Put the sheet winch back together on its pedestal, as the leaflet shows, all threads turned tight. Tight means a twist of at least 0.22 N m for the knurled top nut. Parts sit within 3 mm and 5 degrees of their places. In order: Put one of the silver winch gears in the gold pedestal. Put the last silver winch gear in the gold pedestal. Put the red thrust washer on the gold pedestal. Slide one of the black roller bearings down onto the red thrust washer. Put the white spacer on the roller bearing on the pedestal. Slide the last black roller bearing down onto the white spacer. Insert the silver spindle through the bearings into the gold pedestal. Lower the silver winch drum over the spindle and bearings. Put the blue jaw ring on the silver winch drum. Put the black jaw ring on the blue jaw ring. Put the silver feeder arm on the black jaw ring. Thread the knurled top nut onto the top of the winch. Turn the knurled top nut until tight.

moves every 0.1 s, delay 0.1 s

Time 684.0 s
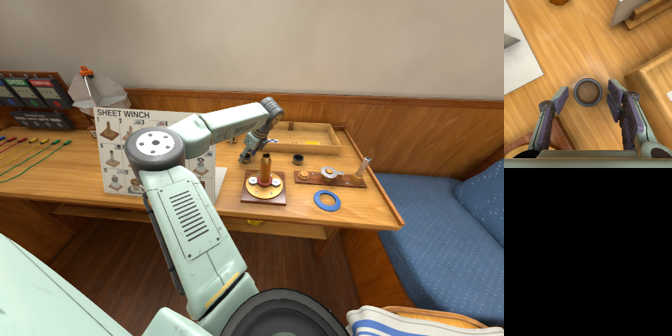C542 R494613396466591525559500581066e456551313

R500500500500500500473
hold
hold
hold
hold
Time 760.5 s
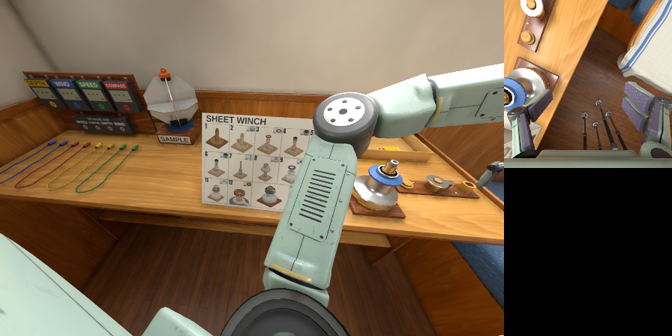C542 R634567296514599502536497407111e543538317

R538493463500504496500
R539493462500504496500
R539493463500503497500
R539493462500503497500
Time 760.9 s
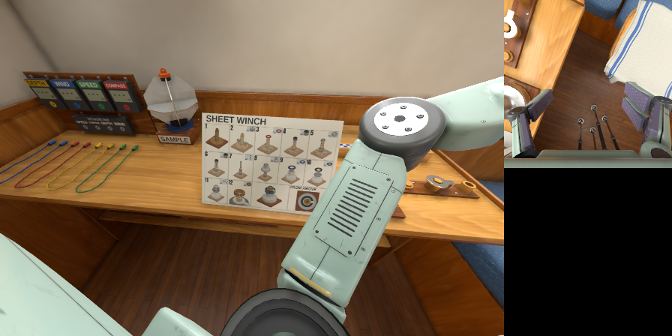C542 R651564280519598501531495405111e559536306

R538492463500503497500
R538491463501503497500
R538490463501503497500
R536490465501503498500
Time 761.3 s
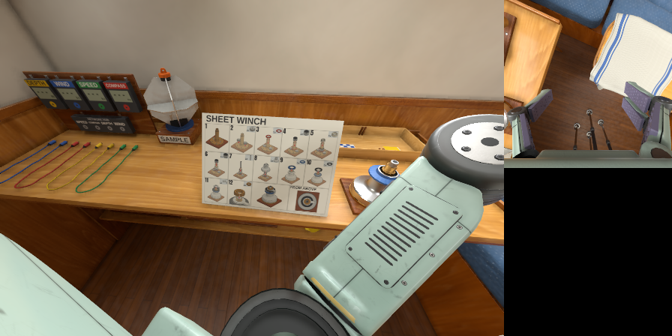C543 R667561264522598500527494404111e574536289

R529491473
R521494481501501498500
R510497492
hold
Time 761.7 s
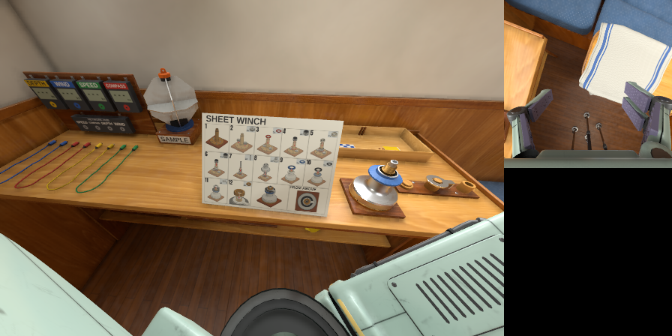C542 R679557253523597500524495403111e584536268

R501500500500500500500
R500500500
hold
hold
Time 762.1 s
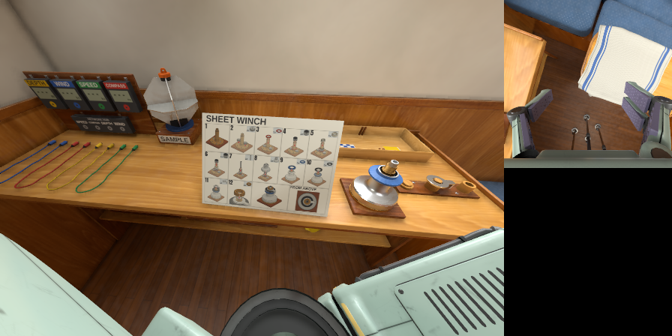C542 R680557252524597501524495403111e585537266

B501502500
B501505500
B502509500
B503512500
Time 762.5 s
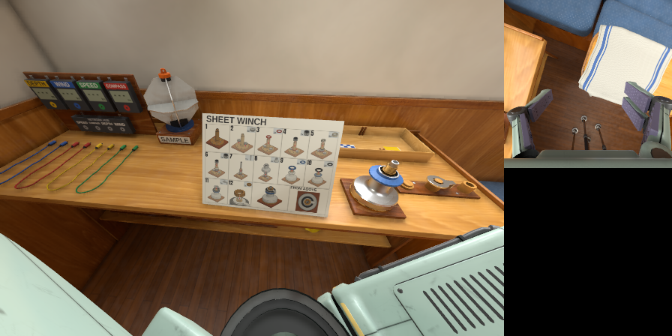C542 R680557252524597501524495403111e585536266

B504515500
B505519500
B506522500
B507525500
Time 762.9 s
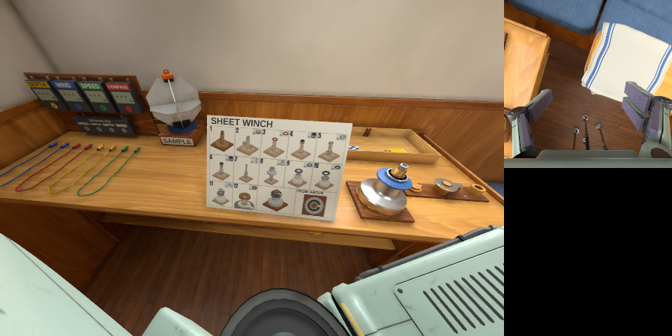C542 R680557252524597501524495403111e585536266

B508528500
B508530501
B509533501
B509535500
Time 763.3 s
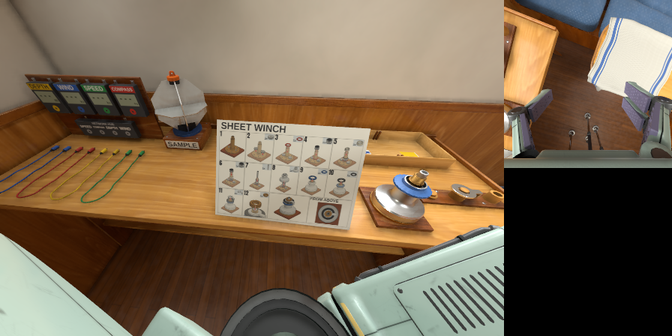C542 R680557252524597501524495403111e585536266

B510538500
B510540500
B511542500
B512544500
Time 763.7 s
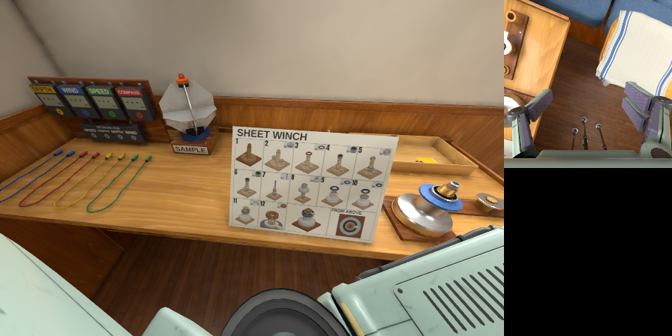C542 R680557252524597501524495403111e585537266

B512544501
B512545501
B512546500
B512546500
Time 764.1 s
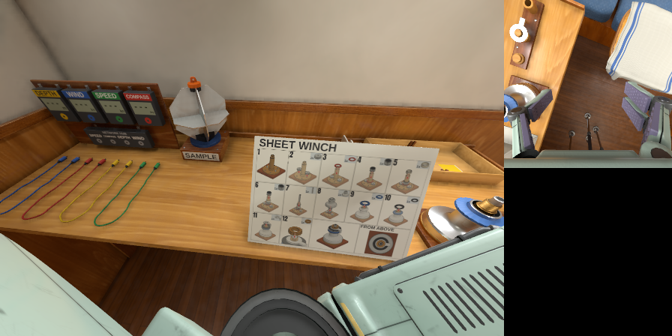C542 R680557252524597501524495403111e585536267

B512547500
B513548501
B513547501
B512545500
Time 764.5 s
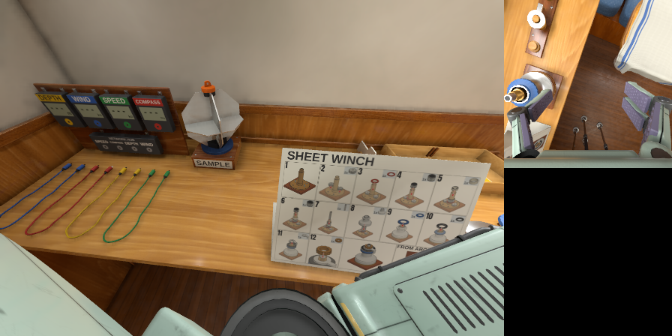C542 R680557252524597501524495403111e585537266

B511544500
B511544500
B511542500
B511540500
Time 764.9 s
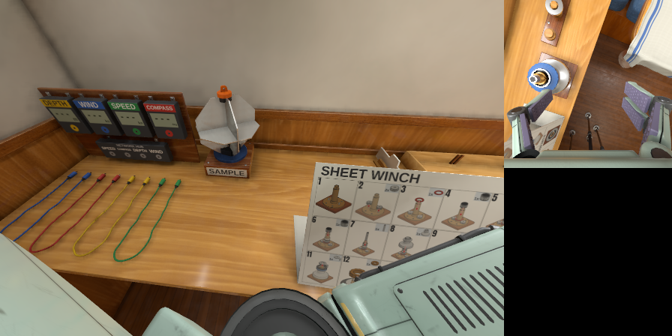C542 R680557252524597501524495403111e585536266

B511539500
B510536501
B509534501
B508532500
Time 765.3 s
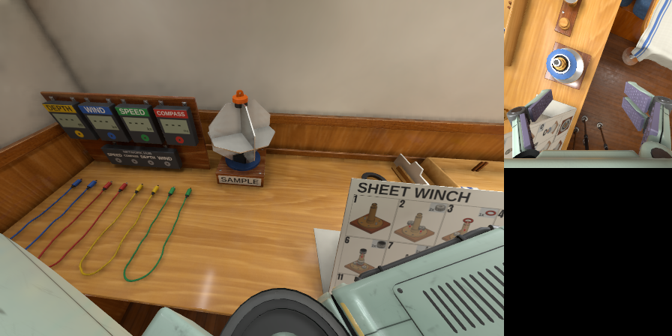C542 R680557252524597501524495403111e585536266

B507529500
B507526500
B506523500
B506520500
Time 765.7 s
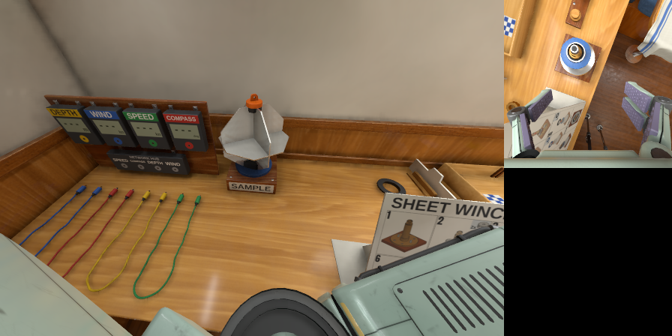C542 R680557252524597501524495403111e585536267

B504517500
B503513500
B502510500
B502506500
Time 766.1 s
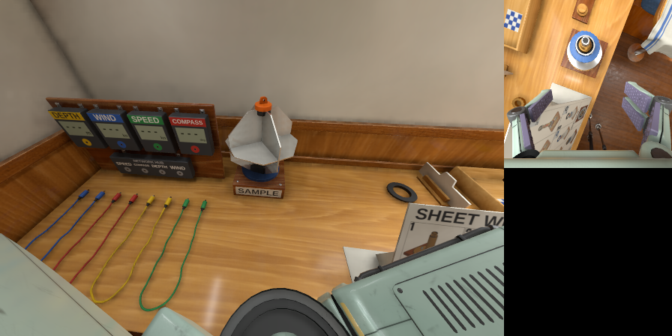C543 R680557252524597501524495403111e585536266

hold
hold
hold
hold
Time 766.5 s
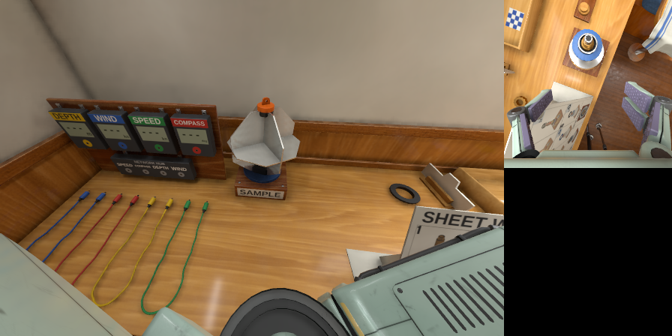C542 R680557252524597501524495403111e585536266

hold
R502491509500502498500
R504481520500504495500
R502473532500506493500
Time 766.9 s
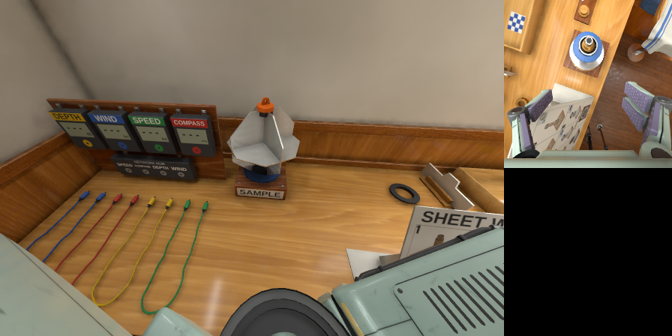C542 R680554254526597500522494403111e585536266

R498471541500506493500
R492473546499506494500
R485477546499505497500
R477483546498505499500
